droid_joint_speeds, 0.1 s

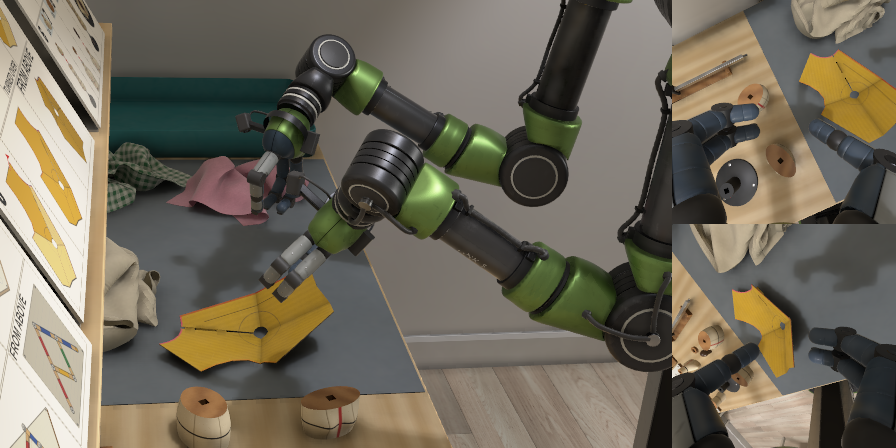R joints 7 3 115 52 -87 117, 535 -149 166, 23 24 -94, -37 -87 -32, 48, tips 0 -33 130, 12 32 131, -12 32 131. L joints -7 -5 126 40 -96 74, 506 96 179, 59 -9 -80, -35 -92 -15, 48, tips 0 33 129, 12 -32 131, -12 -31 130. Torso joints 612. Base. Camera 507 1333 828, -5 -91 -41, -100 2 6

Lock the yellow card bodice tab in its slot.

[0.00, 0.00, 0.00, 0.00, 0.00, 0.00, 0.62, 0.000, 0.000, 0.000, 0.000, 0.000, 0.000, 0.000, 0.000, 0.000, 0.00, 0.00, 0.00, 0.00, 0.00, 0.00, 0.62, 0.000, 0.000, 0.000, 0.000, 0.000, 0.000, 0.000, 0.000, 0.000, 0.000, 0.000, 0.000, 0.00]
